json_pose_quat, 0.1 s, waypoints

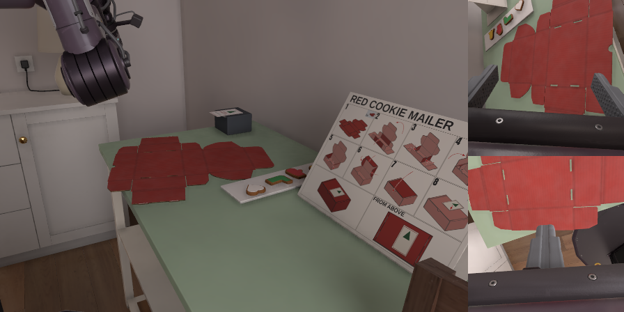R 350 -47 290, 32 5 -94, -65 -72 -26, 0. L 456 168 280, 1 -78 -63, -57 51 -65, 110. Base. Camera -273 -909 475, 73 57 -37, 62 -79 0
{"right": {"position": [0.350, -0.047, 0.290], "rotation": [0.084, -0.915, 0.367, -0.144], "gripper": 0.000}, "left": {"position": [0.456, 0.168, 0.280], "rotation": [0.125, 0.268, -0.861, 0.414], "gripper": 0.110}, "base": [0.000, 0.000, 0.000]}

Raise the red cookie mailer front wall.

{"right": {"position": [0.350, -0.048, 0.270], "rotation": [0.086, -0.915, 0.368, -0.140], "gripper": 0.001}, "left": {"position": [0.456, 0.168, 0.261], "rotation": [0.124, 0.268, -0.862, 0.413]}, "base": [0.000, 0.000, -0.001]}
